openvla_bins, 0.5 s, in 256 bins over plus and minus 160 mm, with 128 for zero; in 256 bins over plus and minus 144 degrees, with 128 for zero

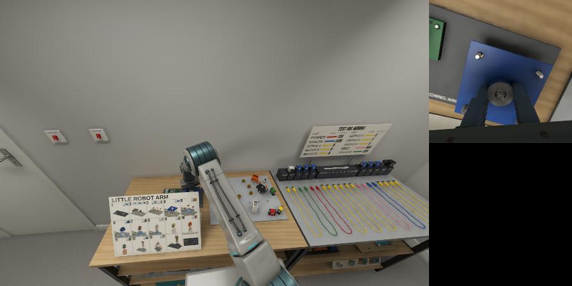R -150 319 930, 0 82 57, 91 -24 34, 31. Base. Camera 858, 0 -82 -57

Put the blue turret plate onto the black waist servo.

128 127 127 128 128 128 107 128 128 128
